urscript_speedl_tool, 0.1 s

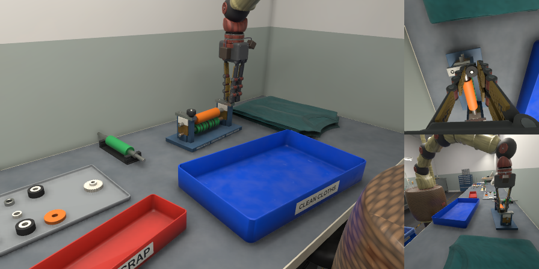R 105 305 1056, 0 100 0, 64 0 -77, 25. Base. Camera 434, 1 39 92, 100 -2 0

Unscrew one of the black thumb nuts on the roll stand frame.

speedl(in_tool([0.000, 0.000, 0.000, -0.01, 0.00, -2.15]), a=5)
rq_move(224)
set_base([0.000, 0.000, 0.00])
